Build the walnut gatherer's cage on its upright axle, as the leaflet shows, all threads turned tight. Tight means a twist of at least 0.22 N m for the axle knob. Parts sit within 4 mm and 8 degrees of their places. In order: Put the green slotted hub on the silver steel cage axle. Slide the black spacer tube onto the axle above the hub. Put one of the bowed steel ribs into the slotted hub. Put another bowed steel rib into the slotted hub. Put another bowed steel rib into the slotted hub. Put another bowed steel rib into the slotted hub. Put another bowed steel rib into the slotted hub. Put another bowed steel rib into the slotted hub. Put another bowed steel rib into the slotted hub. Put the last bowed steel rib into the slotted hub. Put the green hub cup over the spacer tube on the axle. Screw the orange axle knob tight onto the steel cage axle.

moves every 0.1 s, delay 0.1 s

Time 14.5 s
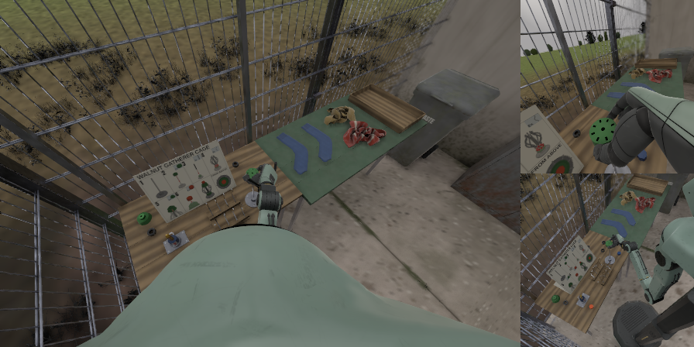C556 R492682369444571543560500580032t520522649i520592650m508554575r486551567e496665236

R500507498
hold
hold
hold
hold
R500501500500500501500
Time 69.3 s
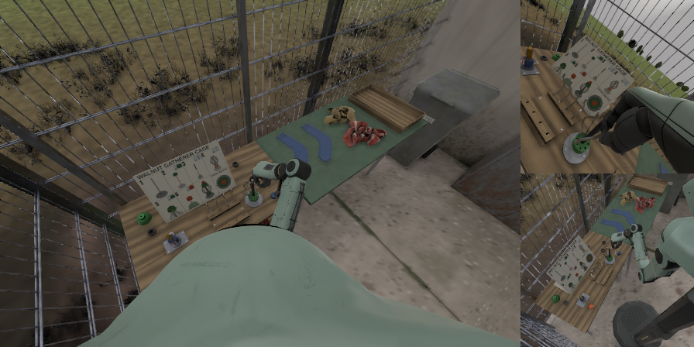C556 R502690368490599506423488563000t519546648i523563650m508554576r486552567e507661273

R493528534
R488533523
R488529512
R490521503
R494511500
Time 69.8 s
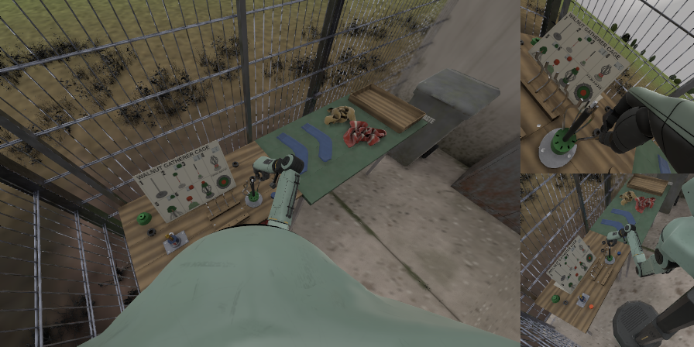C556 R498705381491599507425488565000t519546648i523564650m508554576r486552567e507659278

hold
hold
hold
hold
R499500501500502500500
R498500502500503499500
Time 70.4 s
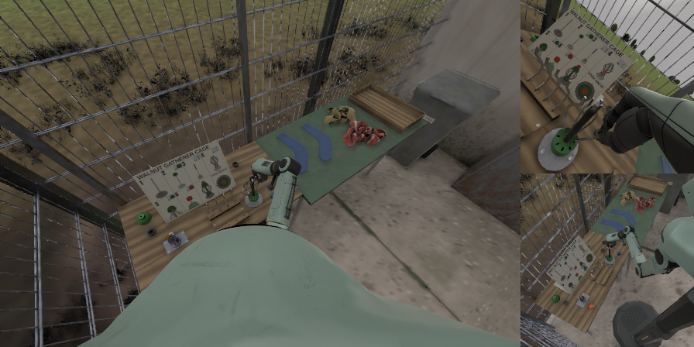C556 R497706381491599507425488565000t519546648i523563650m508554576r486552567e507659278

R498501501500502499500
R498502501500501499500
R498504501
R499505501
R499505501t504515495
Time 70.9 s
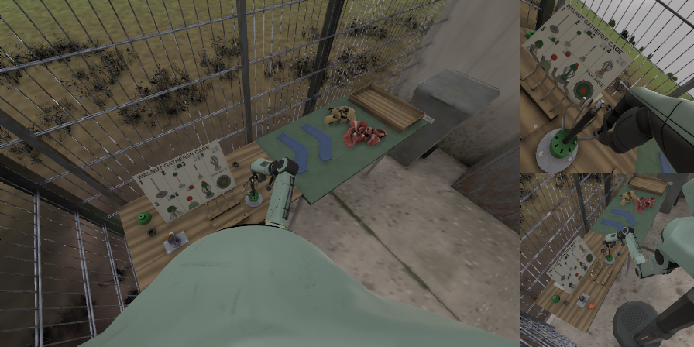C556 R496708382492599507427489567000t519546648i523564650m508554576r486552567e506659277

R499505500
R500504500
R500503500
hold
hold
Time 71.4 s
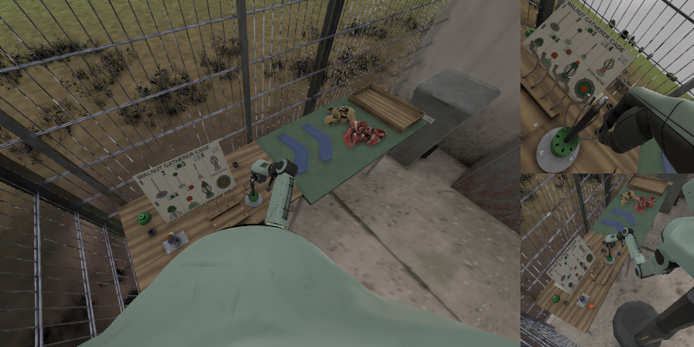C556 R496710382492599507427489567000t520546648i523563650m508554576r486552567e506659277

hold
R500502500
R500504500
R500504500
R500503500
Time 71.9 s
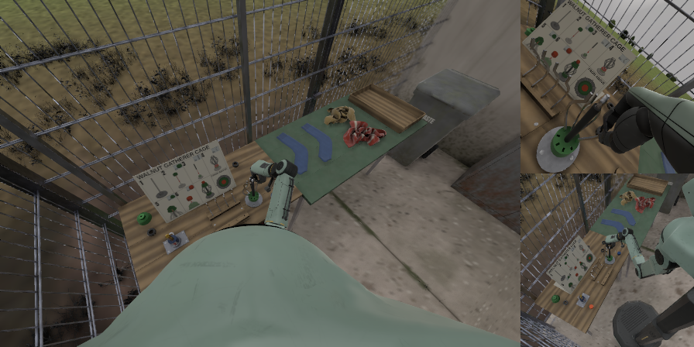C556 R496712382492599508427489567000t520546648i523563650m508554576r486552567e506659277

R498502500500496500500
R496500501500491500500
R495499503500487500500
R494500503500484500500
R492500503499482500500
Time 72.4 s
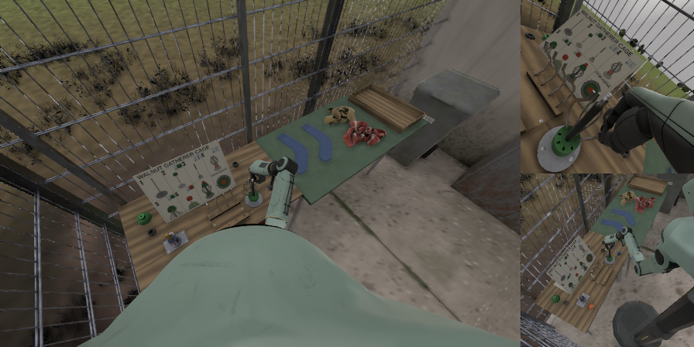C556 R494712383491599506415489552000t520546648i523563650m508554576r486552567e507657284

R492500502499482500500
R492499501500482501500
R492499501500482501500
R492500500500482500500
R492500500500482500500
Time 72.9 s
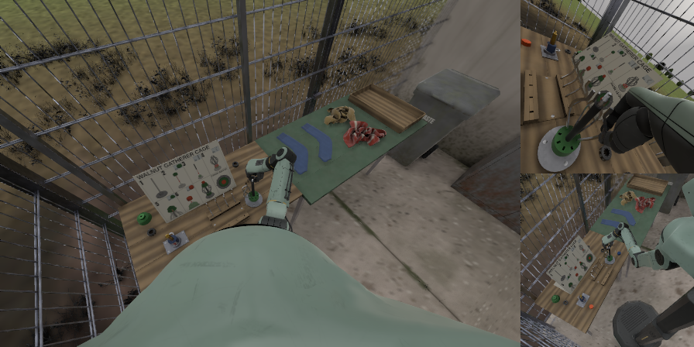C556 R489712383489599503403489520000t520546648i523563650m508554576r486552567e509650297

R492500499500483500500
R492499499499483500500
R493499498499484500500
R494500498500487500500
R497500499500492500500
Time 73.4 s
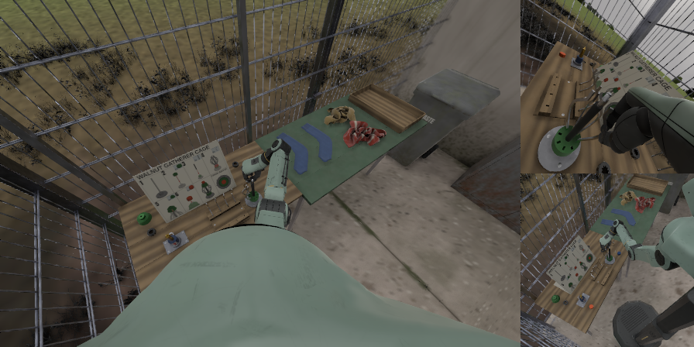C556 R485712382489599499401489489000t520546648i523564650m508554576r486552567e508643308

hold
hold
hold
hold
Rt504514496i502487495
R500501500t502506498i501494498
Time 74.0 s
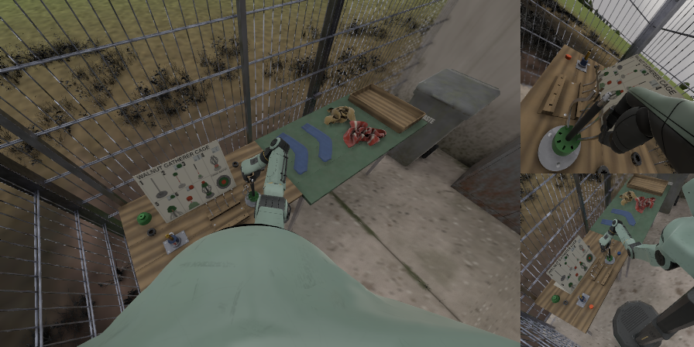C556 R485712382489599499401489487000t520546648i523564650m508554576r486552567e508642309

Rt500499500i499500500
Ri499500500
Ri500501500
Rt500500499
R499499501t500498500i500502500
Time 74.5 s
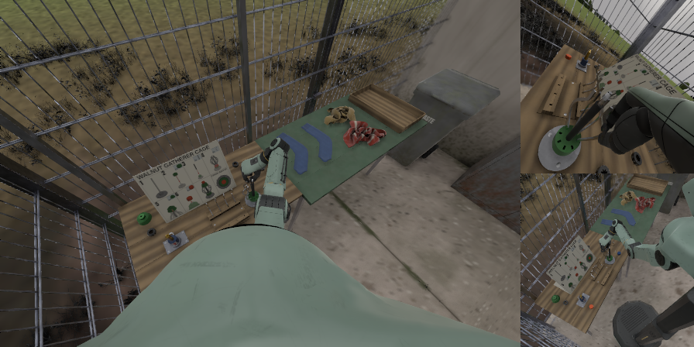C556 R485712382489599499401489487000t520544648i523566651m508554576r486552567e508642309

R498497503t500494500i499507499m500499502r500499502
R495492508t500493500i499507499m500499507r500498506
R489489511500498500500t500496500m500500506r500497508
R477492506499494500500t499500500m500500504r500498508
R467498495499490500500t500502500m500498505r500499506
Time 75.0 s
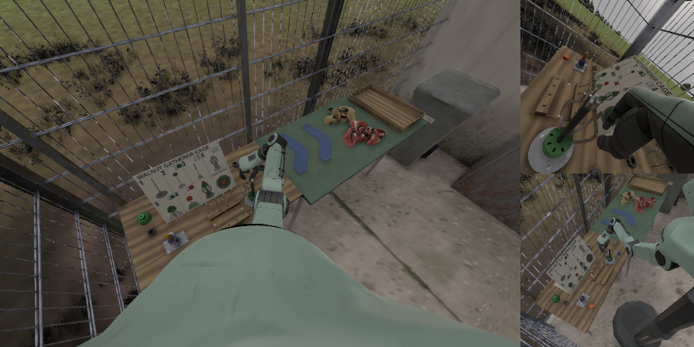C556 R479709385489599497402489483006t520538648i522573650m508553582r486548576e505638314

R461505483499489501500m500498505
R460512475499489501500m500499504r500500502
R467518472499492501500m500500503
R477520474499495501500m500501502
R490519482
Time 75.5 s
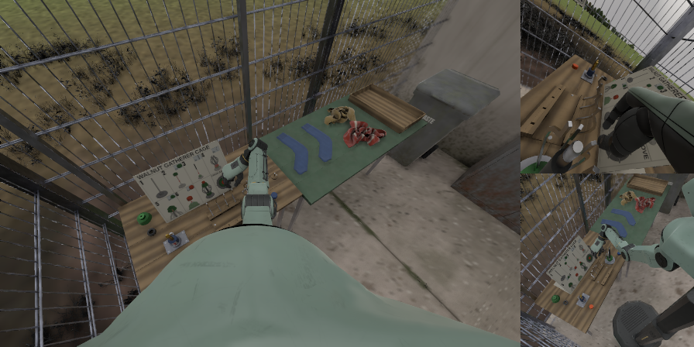C556 R461716373489599494407488467003t520540648i522573650m508551588r486548579e497643308

R499517490m500501501
R502510496
hold
hold
R500500500
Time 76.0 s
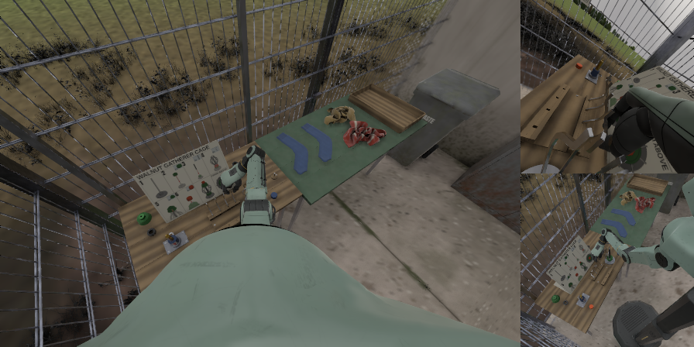C556 R461720370489599494407487466004t520540648i522573650m508552589r486548579e496644307

hold
hold
R501500500501499500500
Rt500504500i500497500
R500501499
Rt500504500i500497500
